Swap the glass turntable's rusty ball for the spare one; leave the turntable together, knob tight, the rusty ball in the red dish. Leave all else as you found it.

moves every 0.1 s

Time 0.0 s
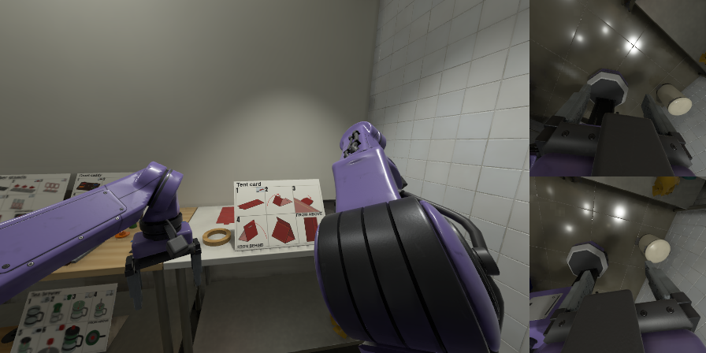C511 R556559355500600500585500552094e523527281 L452579328500600500585500553094e425546252 E468511

hold
R500499500 L500499500
R500495500e500496500 L500495500e500496500
R500490500e500491500 L500490500e500490500
R500484500e500484500 L500485500e500484500
R500479499e500479500 L500480499e499479500
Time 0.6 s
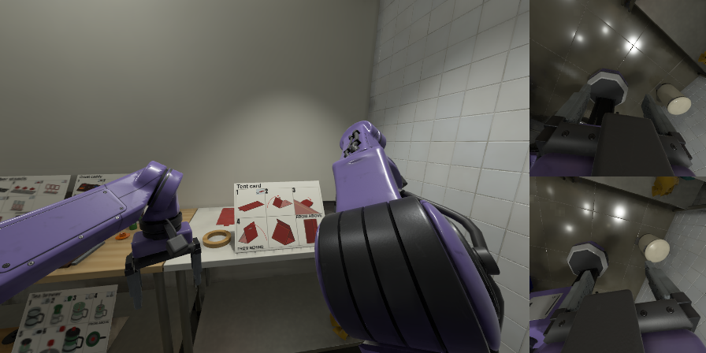C511 R556559355500600500585500552094e523528281 L451579328500600500585500553094e426547252 E468511

R500474499e501475500 L500474499e500475500
R500469499e502472500 L500469500e502472500
R500466500e503471500 L500466500e504470500
R500468500e502471500 L500468500e503471500
R500471500e501472500 L500470500e501472500
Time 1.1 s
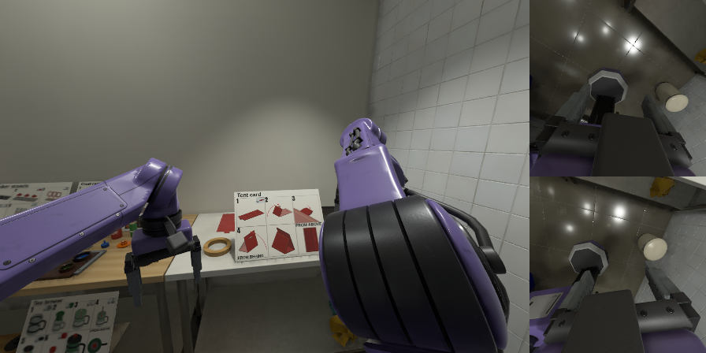C511 R556557355500600500585500552094e524528281 L452577328500600500585500553094e426547252 E468511

R500473500e500472500 L500472500e500473500
R500472500e500472500 L500472500e500472500
R500471500e500472500 L500472500e500472500
R500472500e500472500 L500472500e500472500
R500472500e500472500 L500472500e500472500
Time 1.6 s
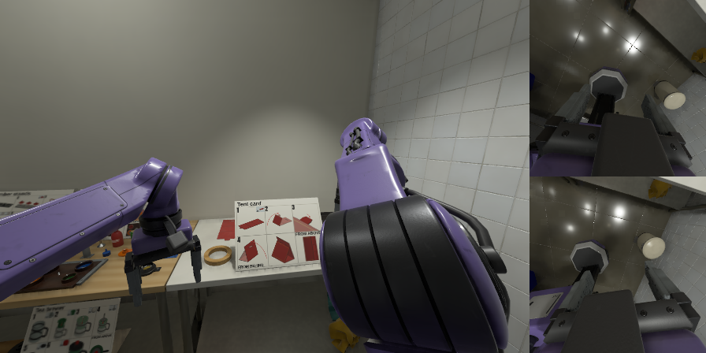C511 R556557355500600500585500552094e524528281 L452577328500600500585500552094e426547252 E468511

R500473500e500472500 L500473500e500472500
R500471500e500472500 L500471500e500472500
R500472500e500472500 L500472500e500472500
R500473499e499472500 L500472500e499472500
R500472499e499472500 L500472500e499472500
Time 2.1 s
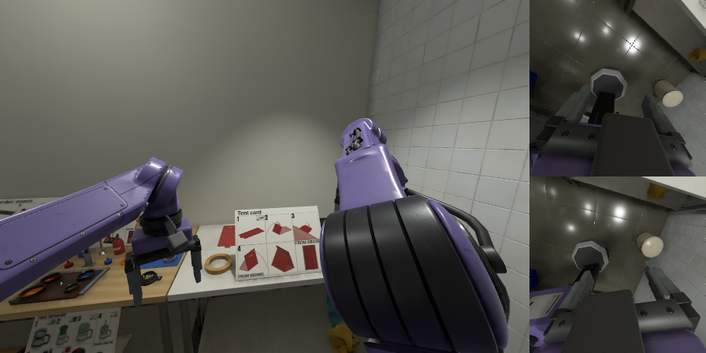C511 R556557355500600500585500552094e524528281 L452577328500600500585500552094e427547252 E468511

R500471500e500471500 L500471500e500471500
R500470500e501471500 L500471500e500471500
R500471500e501471500 L500471499e500471499
R500473500e500472500 L500473499e499472500
R500472500e500472500 L500472499e500472500
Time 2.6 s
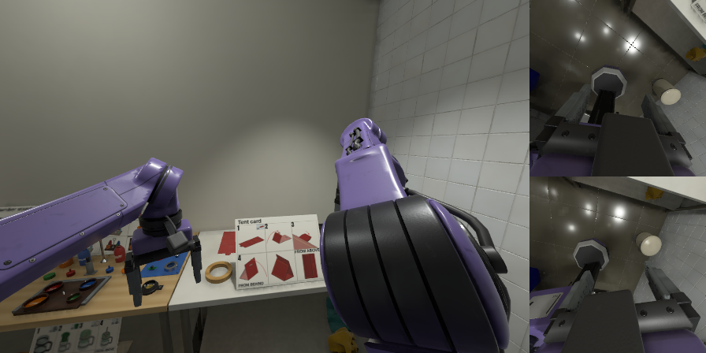C511 R556557355500600500585500552094e524528281 L452577328500600500585500553094e426547252 E468511

R500472500e499472500 L499472500e500472500
R500472500e499472500 L499472500e500472500
R500473500e499472500 L500472500e500472500
R500472499e500472500 L500472500e500472500
R500472499e500472500 L500472500e500472500
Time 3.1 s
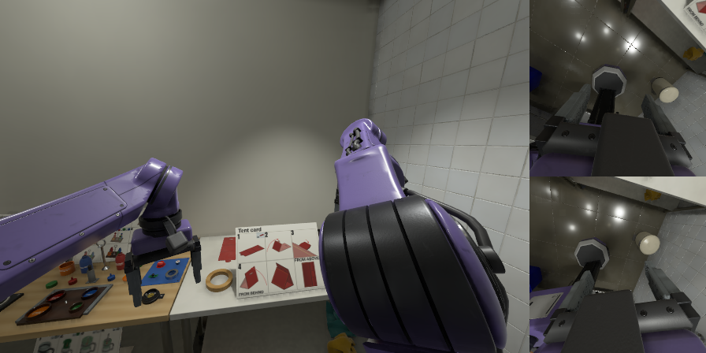C511 R556558355500600500585500552094e524528281 L452577328500600500585500552094e426547252 E468511

R500472499e500472500 L500473500e499472500
R500475500e498473500 L500476500e497473500
R500480500e497475500 L500480500e496476500
R500486500e497482500 L500486500e497482500
L500492500
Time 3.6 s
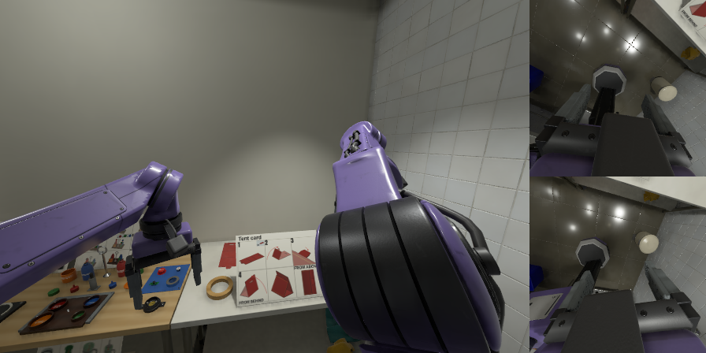C511 R556559355500600500585500552094e523528281 L452579328500600500585500553094e425547252 E468511

hold
L500498500
hold
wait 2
E501501
E513514
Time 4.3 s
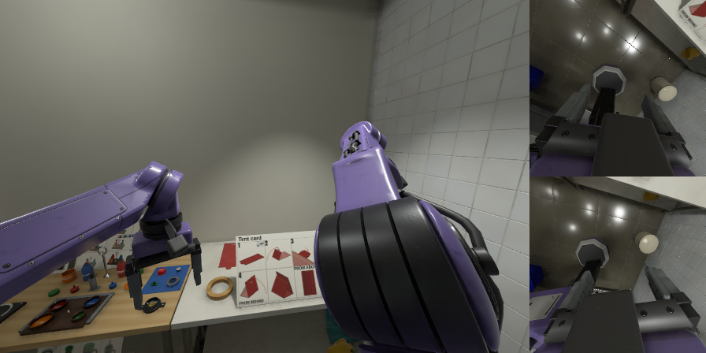C511 R556559355500600500585500552094e523527281 L452579328500600500585500552094e426546252 E468511

E537541
E568575
E592602
E602611
E592600
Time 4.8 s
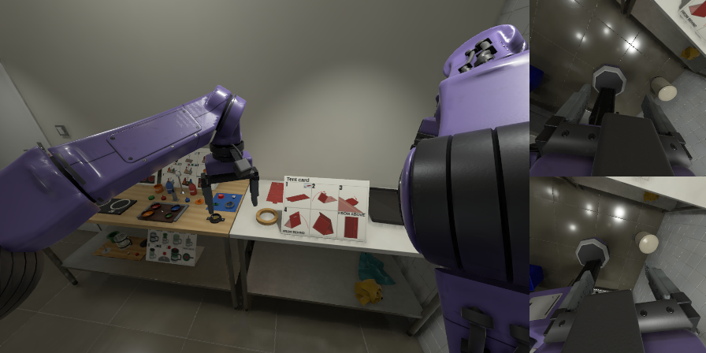C532 R594551330500600500597500523094e539519270 L486570338500600500597500523094e437538273 E487532

E565571
hold
hold
hold
hold
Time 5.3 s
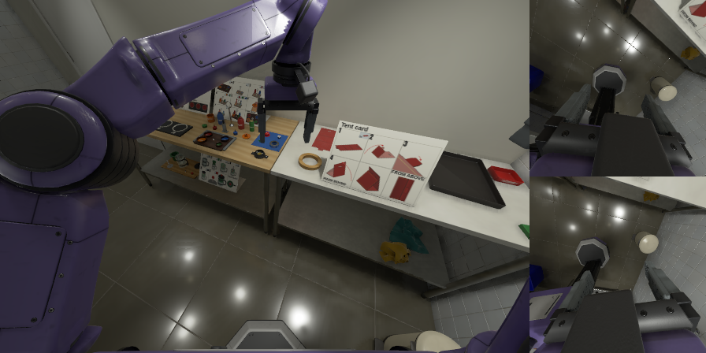C546 R614545308500600500600500501094e548514262 L511565339500600500600500501094e449532287 E500546

hold
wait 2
Re502497496
Re505495491
Re508493486
R496501503500502500500
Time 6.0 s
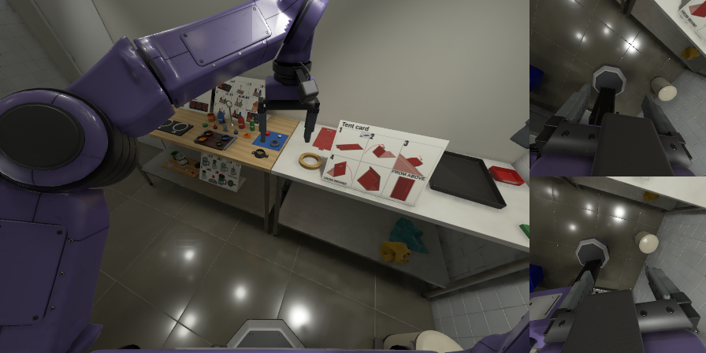C546 R614545308500600500600500501094e549512260 L511565339500600500600500501094e449532287 E500546

R490503507500504500500
R479508515500509500500
R468513523500514500500
R459517529500518500500e479505502
R454519533500521500500e483502496 L499500500
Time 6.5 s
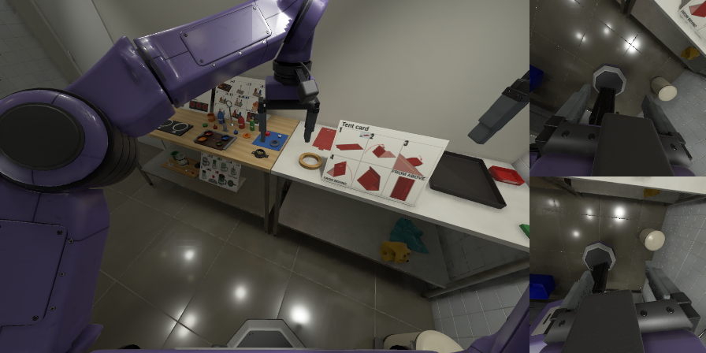C546 R604550315500600500599500485094e545513260 L511565339500600500600500501094e449532287 E500546

R452520534500522500500e490499491
R451520534500523500500e496498491
R451520534500522500500e500498493
R451520535501522501500e499499498
R451520534501522501500e500500502
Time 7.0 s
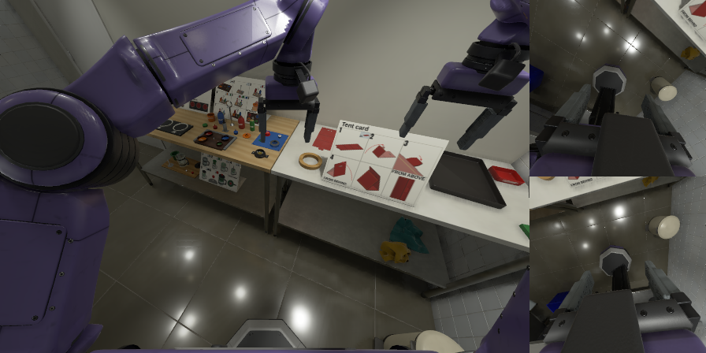C546 R584558329501600500589499455094e542513257 L511565339500600500600500501094e449532287 E500546

R453520533501521501500e502501505
R460516528500518500500e505501505
R470512521500514500500e508500504
R481507513e507499502
R491504507501504501500
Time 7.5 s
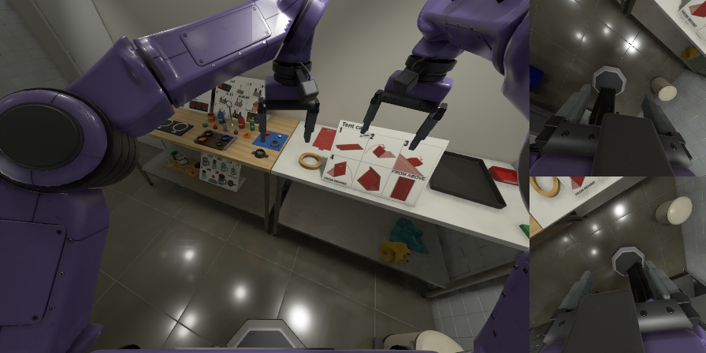C546 R570564338501600499577499437094e543513259 L511565339500600500600500501094e449532287 E500546

hold
hold
hold
B500500499
B501500493
B503500484
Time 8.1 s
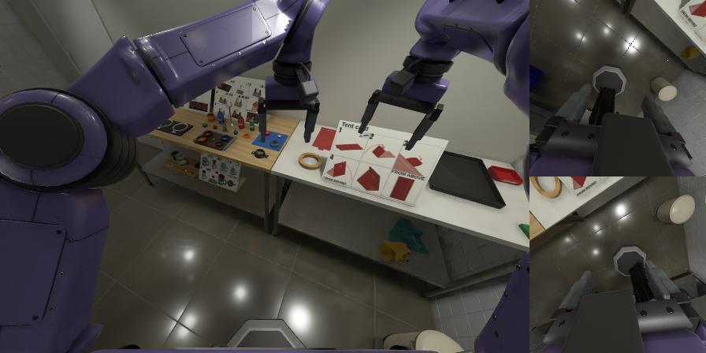C546 R570564339500600500577500436094e544513259 L511565339500600500600500501094e449532287 E500546

B506500472
R502500500 B508500462
R503501500 L503500501 B510500452
B511499444
R502500499500501500500 B513499435
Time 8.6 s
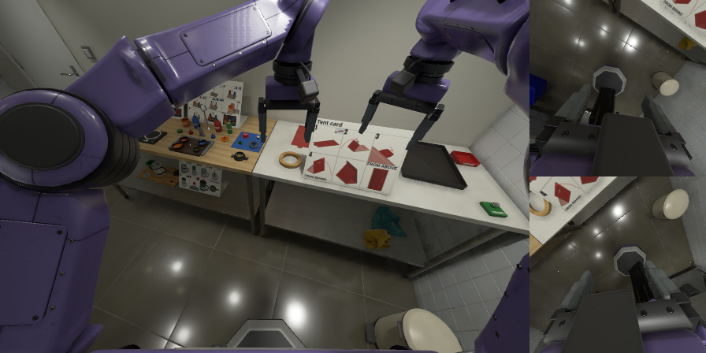C546 R570564339500600500577500436094e544513259 L511565339500600500600500501094e449532287 E500546

B514499429
L501500499 B515499424
B516499420
B517499417
R501500499 L501500500 B517499415
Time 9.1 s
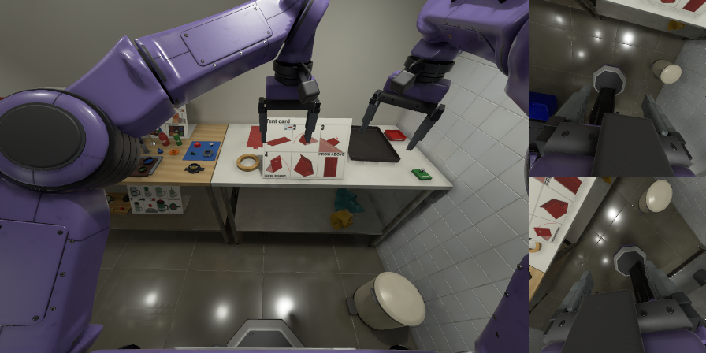C546 R570564339500600500577500436094e544513259 L511565339500600500600500501094e449532287 E500546

B517499415
B517499416
B517499419
B516499423
B514499429
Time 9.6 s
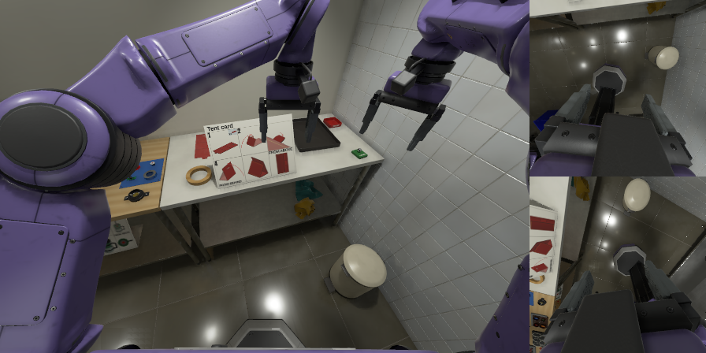C546 R571564338500600500577500436094e544513259 L511565339500600500600500501094e449532287 E500546

R499499500 B513499436
B511499444
B510499452
R498500500 B508499462
L498500499 B506500473
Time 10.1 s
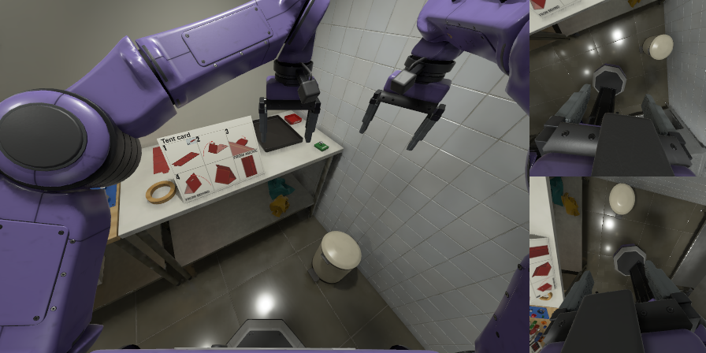C546 R570564339500600500577500436094e544513259 L511565339500600500600500501094e449532287 E500546

B503500484
R497499500 L497499499 B502500493
L497499499 B505500498
R498499499500499500500 B513500501
B523500501
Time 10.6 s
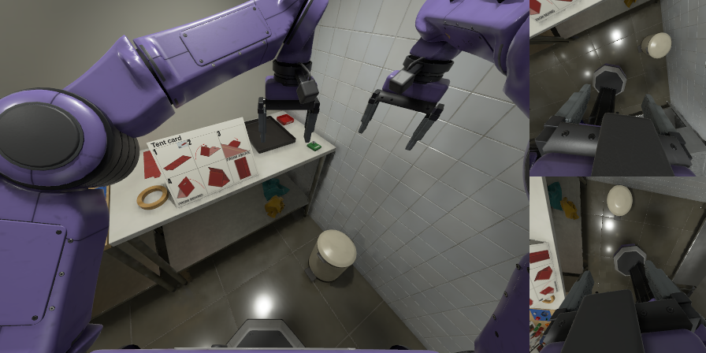C546 R570563339500600501577500436094e544513261 L511565339500600500600500501094e449532289 E500546

B533500501
R501503506 B541500501
B549500501
B555500501
B561500501
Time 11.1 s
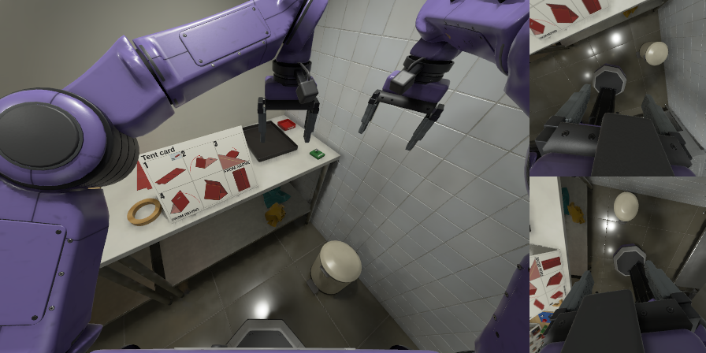C546 R570564339500600500577500436094e544513259 L511565339500600500600500501094e449532287 E500546

B566500501
B570500501
B573500500
B574500500
B574500501
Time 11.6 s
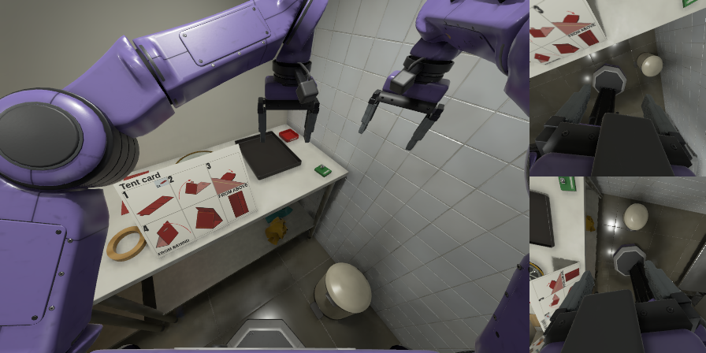C546 R570564339500600500577500436094e544513259 L511565339500600500600500501094e449532287 E500546

B572500501
B570500501
B566500500
B561500501
B555500500
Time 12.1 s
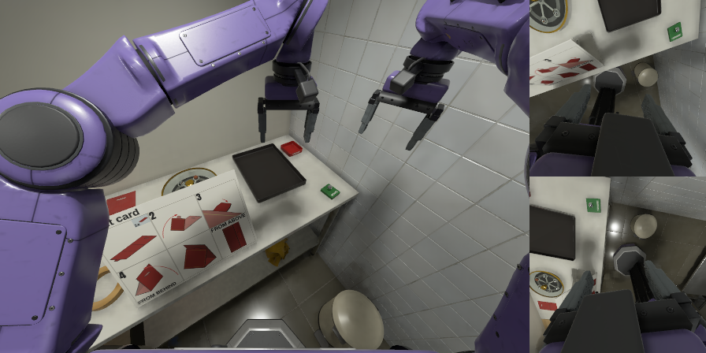C546 R570564339500600500577500436094e544513258 L511565339500600500600500501094e449532286 E500546

B548500500
B541500500
B532500501
B523500501
B513500500
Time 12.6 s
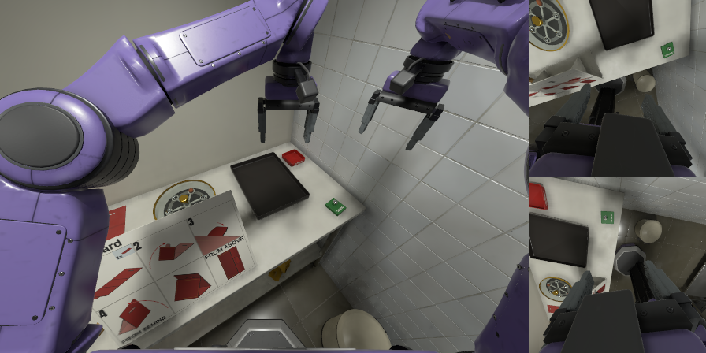C546 R570564339500600500577500436094e544513258 L511565339500600500600500501094e449532286 E500546

hold
hold
hold
hold
hold
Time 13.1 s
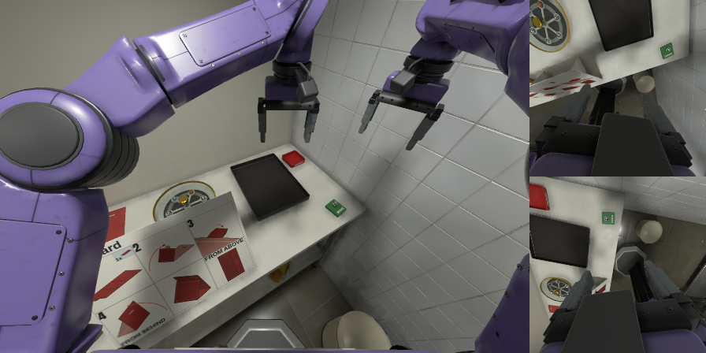C546 R570564339500600500577500436094e544513260 L511565339500600500600500501094e449532288 E500546

hold
hold
hold
hold
hold
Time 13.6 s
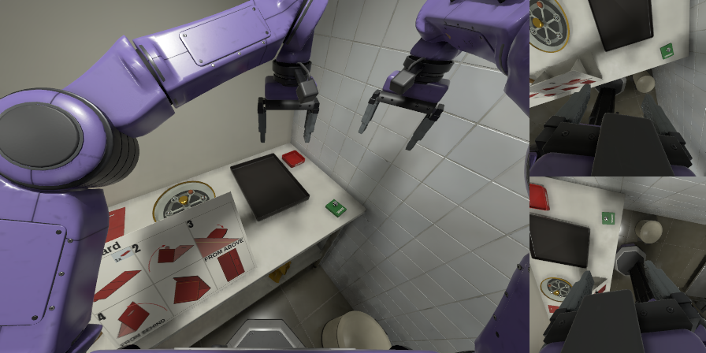C546 R570564339500600500577500436094e544513259 L511565339500600500600500501094e449532287 E500546

hold
hold
B500500504
B500500512
B500500523
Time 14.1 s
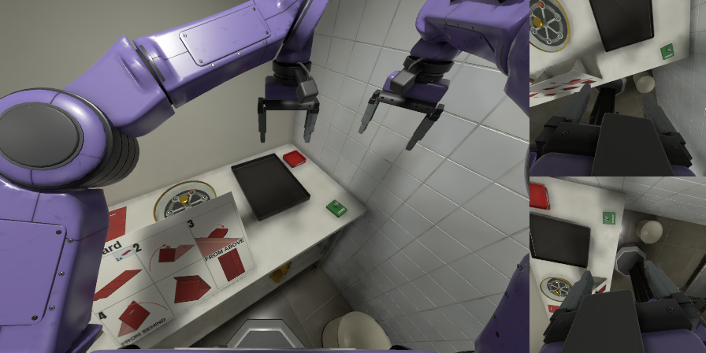C546 R570564339500600500577500436094e544513259 L511565339500600500600500501094e448532287 E500546

L498500500 B500500534
R497500501 B500500544
B500500553
L498500500 B500500560
B500500567
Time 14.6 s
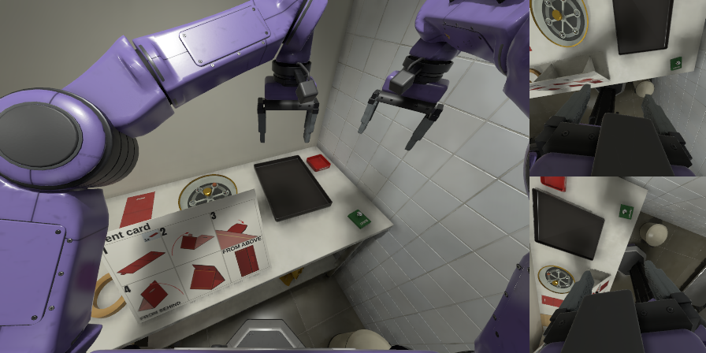C546 R570564339500600500577500436094e544513259 L510565339500600500600500501094e448532287 E500546

R499499500 B500500573
B500500579
L498499500 B500500582
B500500584
B500500585
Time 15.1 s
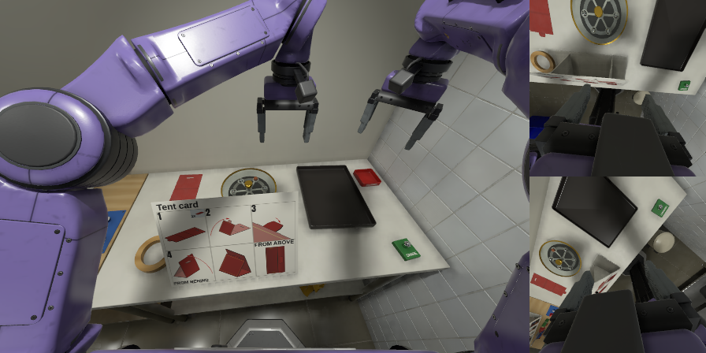C546 R570564339500600500577500436094e544513259 L510565339500600500600500501094e448532287 E500546

B500500584
B500500582
B500500579
B500500575
B500500569
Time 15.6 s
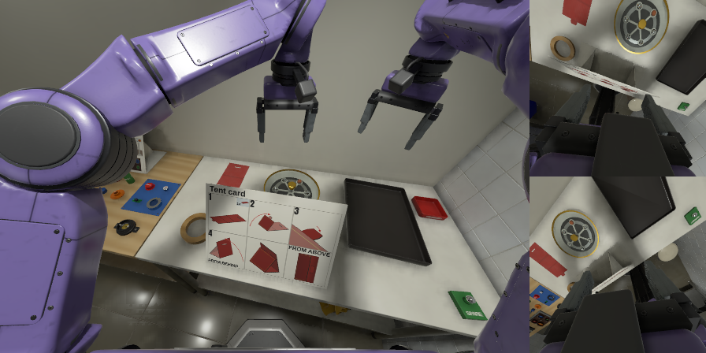C546 R570564339500600500577500436094e544513259 L510565339500600500600500501094e448532287 E500546

R500500499 L501500499 B500500561
B500500553
R501500499 B500500544
B500500535
R502500499 L502500500 B500500524
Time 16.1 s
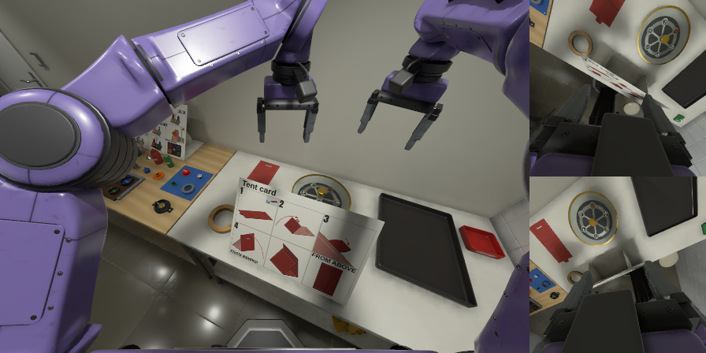C546 R570564339500600500577500436094e544513259 L510565339500600500600500501094e448532287 E500546

B500500513
R502500499 L502500500
R502500499
hold
hold
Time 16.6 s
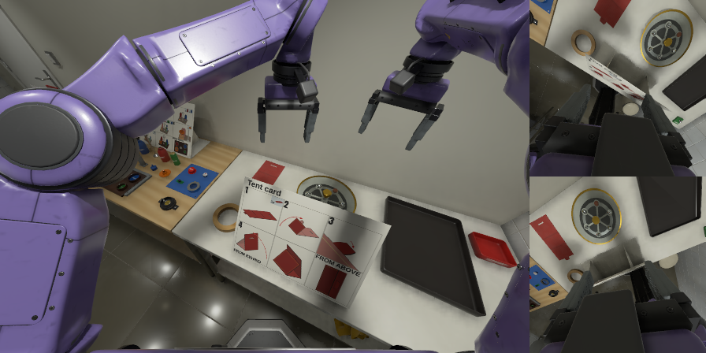C546 R570564339500600500577500436094e544513259 L511565339500600500600500501094e448532287 E500546

hold
hold
R500503502500503500460
R500508504500506500500e503500502
R500516507500512500500e505501505
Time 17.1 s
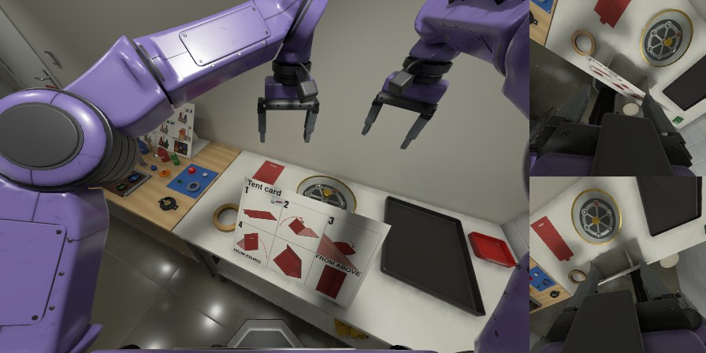C546 R570565339500600500576500434061e544513260 L511565339500600500600500501094e449532287 E500546

R499522510500517500500e503503508
R498527513500521500500e503504512
R498530515500523500500e503505513
R498531515500524500500e502506515
R499532515500524500500e502507515
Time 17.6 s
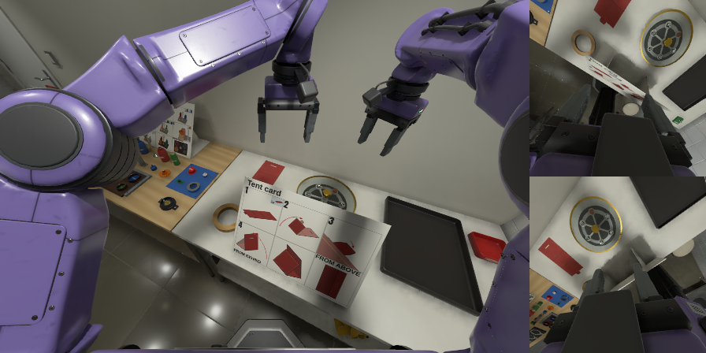C546 R570575344500600500555500416054e546515264 L511565339500600500600500501094e449532287 E500546

R499532515500524500500e503507516
R499532515501524500500e502508516
R498532515501524500500e503509516
R498532515501524499500e504509516
R498531515500525499500
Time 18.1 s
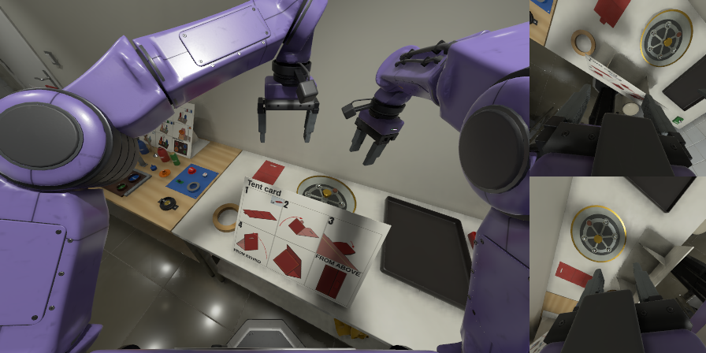C546 R569588350500600500524500403054e547518271 L511565339500600500600500501094e449532287 E500546

R498531516500525500500e504511518
R499531516500525500500e505512518
R499532516501524500500e504513518
R499533514501524500500e500514518
R498533514501524500500e501514518
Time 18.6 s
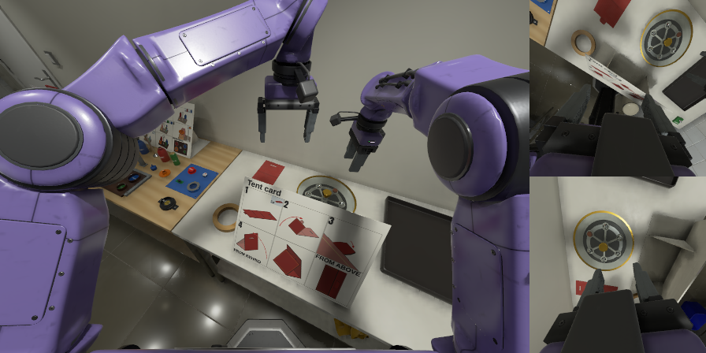C546 R568601357500600500489500401054e548523278 L511565339500600500600500501094e449532287 E500546

R498535513500524500500e503515518
R498536513500524500500e503516518
R499538512500524500500
R499538512501524500500
R499539511501525500500
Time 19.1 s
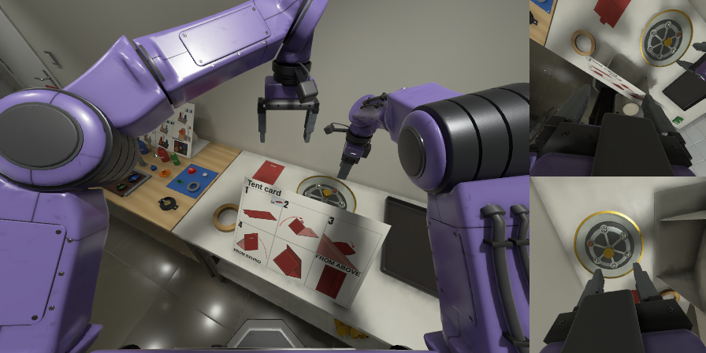C546 R568616362500600500456499410054e549530286 L511565339500600500600500501094e448532287 E500546

R499539511500525499500
R499539511500525499500
R498539511500524500500
R498539511501524500500
R499538511501524500500
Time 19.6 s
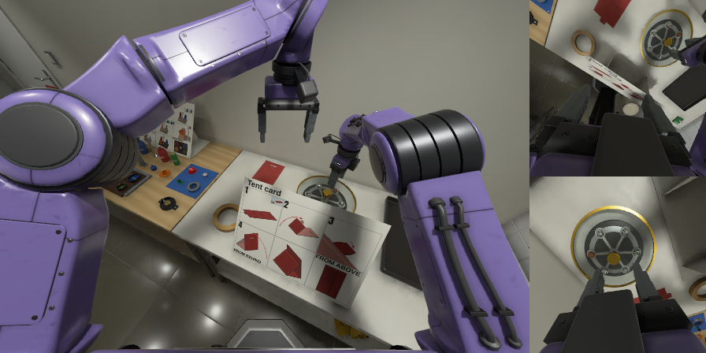C546 R567632366500600499428499430054e548540294 L511565339500600500600500501094e449532287 E500546

R499537511501523500500
R499535510500522500500
R499529508500518500500
R499521507501513500500
R500512504501508500500
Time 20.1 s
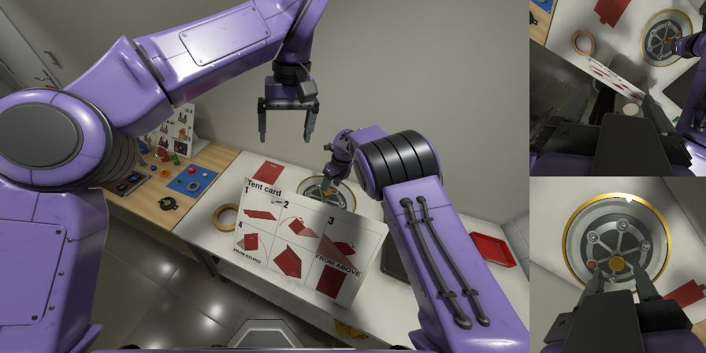C546 R567645370500600499412499453054e548550299 L511565339500600500600500501094e449532287 E500546

hold
hold
hold
hold
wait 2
R499504500
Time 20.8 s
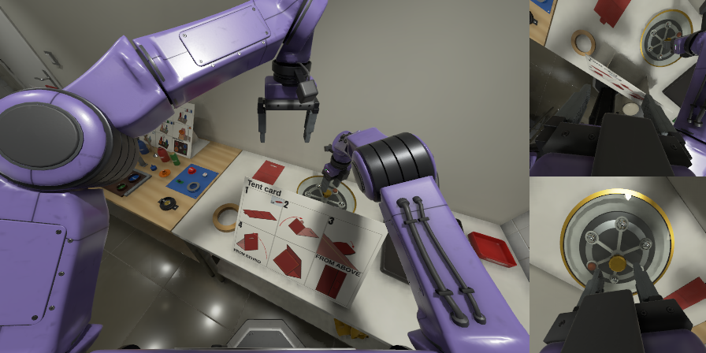C546 R567646371500600500410500457054e548551299 L511565339500600500600500501094e449532287 E500546

R499509500
R500516501
R500522501
R500525501
R500525500500500499500
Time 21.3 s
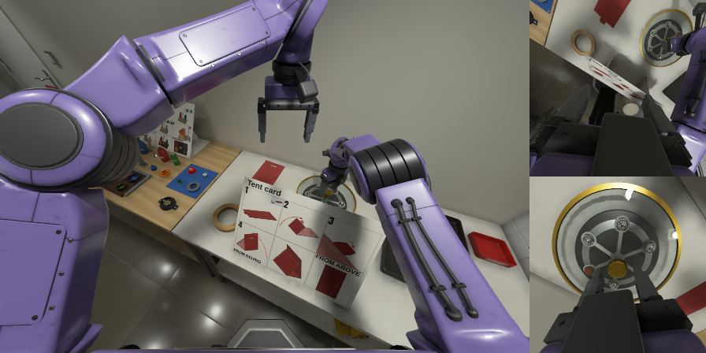C546 R567654371500600500410500456054e548555301 L511565339500600500600500501094e449532287 E500546

R500521500
R500515500
hold
hold
hold
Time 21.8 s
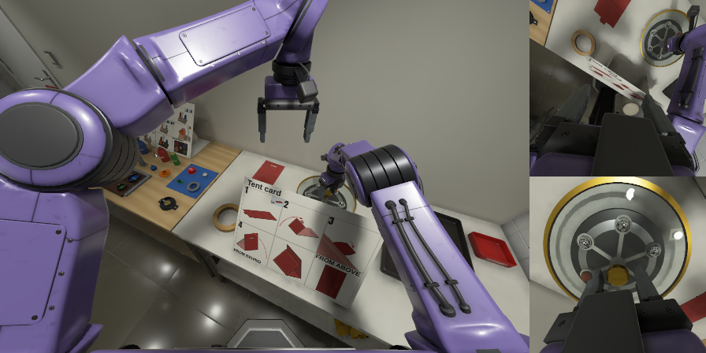C546 R567658371501600500410500456054e548559302 L511565339500600500600500501094e449532287 E500546

R500500499500500500460
R500500499500500500460
R500500500500500500460
R500500500500500500490
R500500500500500500490
R500500500500500500490
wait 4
R500500500500491500500
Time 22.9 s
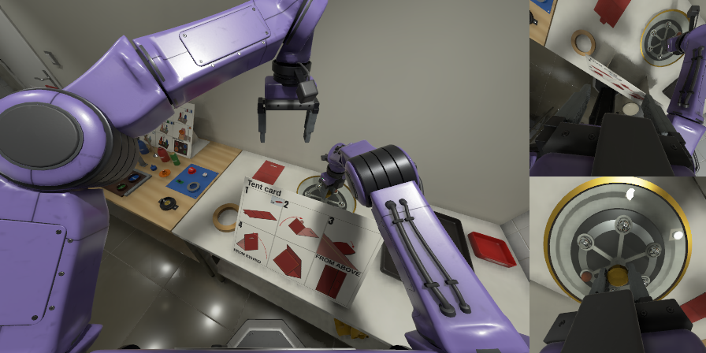C546 R567658371500600500410500456036e548559302 L511565339500600500600500501094e449532287 E500546

R500500500500479500500
R500500500500459500500
R500500500500442500500
R500500500500431500500e511495500
R500500500499427500500
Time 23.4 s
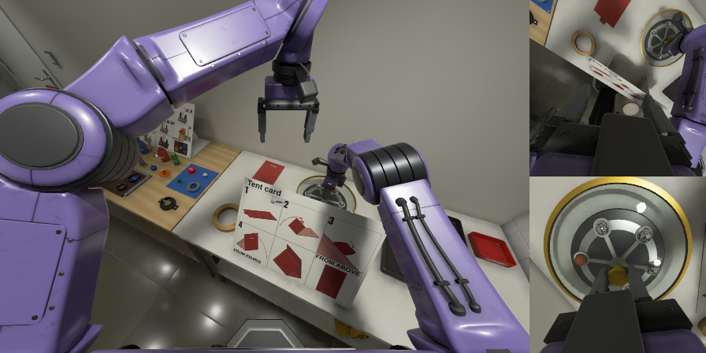C546 R567658371501600500455501411036e551558303 L511565339500600500600500501094e449532287 E500546

R500500500499426500500
R500500500499425500500
R500500500499425501500
R500500500499425501500
R500500500499425500500
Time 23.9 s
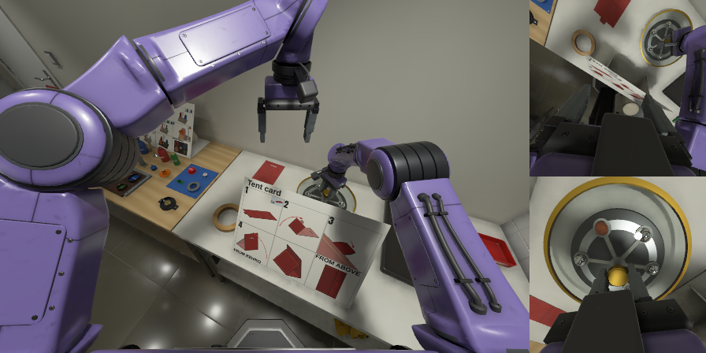C546 R567658371500600500554500416036e557556303 L511565339500600500600500501094e449532287 E500546

R500500500499425500500
R500500500499425500500e515500500
R500500500499425500500
R500500500500425500500
R500500500500426500500
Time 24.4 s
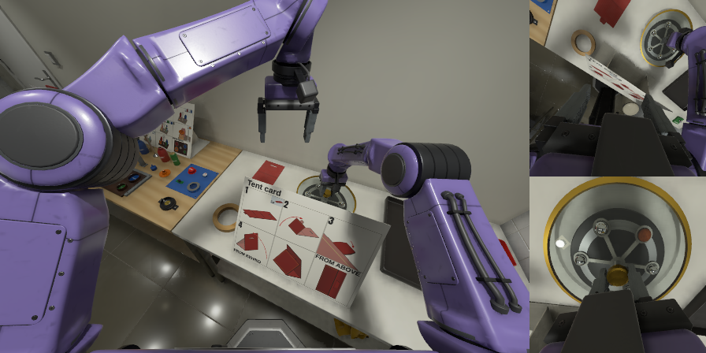C546 R567658371500600500600500505036e564555302 L511565339500600500600500501094e449532287 E500546

R500500500500426500500
R500500500500425500500
R500500500500425500500
R500500500500425500500
R499500500500425500500
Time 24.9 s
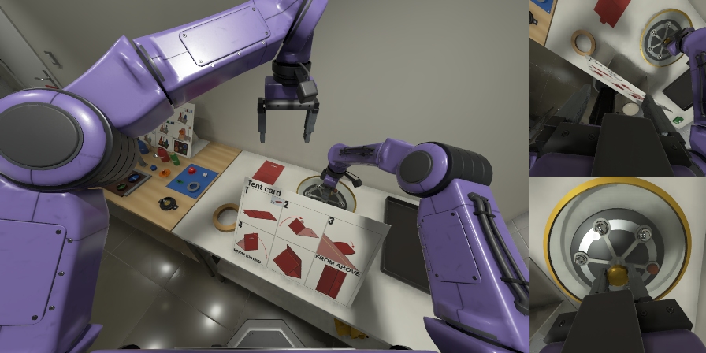C546 R567658371500600500546500589036e572556302 L511565339500600500600500501094e449532287 E500546

R499500500500425500500
R499500500500426500500
R499500500500426500500
R499500500500426500500
R499500500499425500500
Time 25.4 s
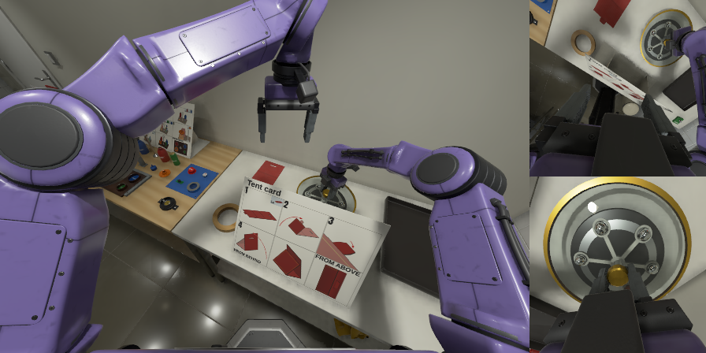C546 R567658371500600500446500584036e580559301 L511565339500600500600500501094e448532287 E500546

R499500500499425500500
R500500500499430500500
R500500500499458500500
R500500500500492500511
R500500500500528500500
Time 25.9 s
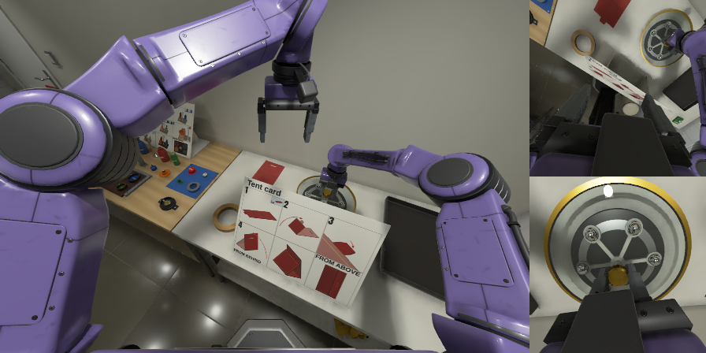C546 R567658371500600500407500536047e585562300 L511565339500600500600500501094e449532287 E500546

R500500500500553500500
R499500500500567500500
R499499500500573500500
R500499500500574500500
R500499499500575500500
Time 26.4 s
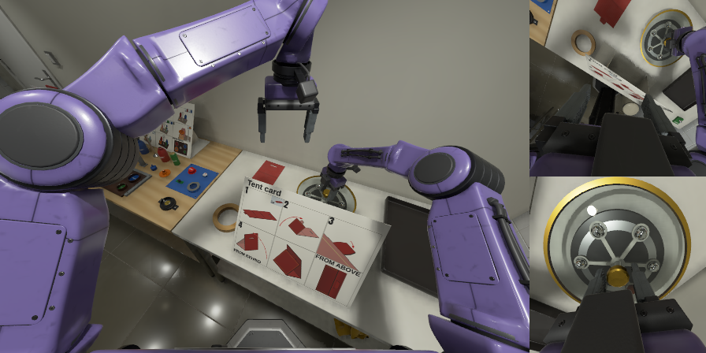C546 R567658371500600500473500596047e579558301 L511565339500600500600500501094e449532287 E500546

R500499500500575500500
R500500500500575500500
R500500500500574500500
R500500500500574500500
R500499500500575500500
